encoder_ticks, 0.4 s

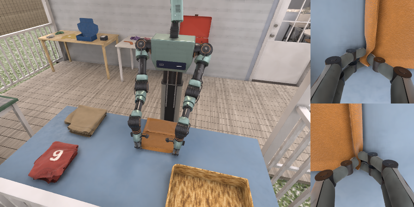R joints 37 -8 44 -1 -79 4, 595 -135 798, 2 9 -100, 100 1 2, 0, tips 0 -14 144, 12 0 146, -12 1 146. L joints 37 -10 43 -3 -79 7, 595 122 797, 2 -9 -100, -100 -1 -2, 0, tips 0 16 143, 12 -1 145, -12 1 146. Torso joints 797. Base. Camera 1337 131 1761, -79 -16 -59, -21 98 1
2466,1954,2548,2032,1145,2097,0,0,-14,144,12,0,146,-12,1,146,2474,1940,2532,2018,1153,2127,0,0,16,143,12,-1,145,-12,1,146,797,0,0,2048

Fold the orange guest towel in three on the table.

2384,1989,2749,2157,1044,2076,0,0,17,125,12,-23,131,-12,-23,131,2392,1973,2736,2142,1041,2073,0,0,-13,127,12,22,131,-12,25,130,797,0,0,2048
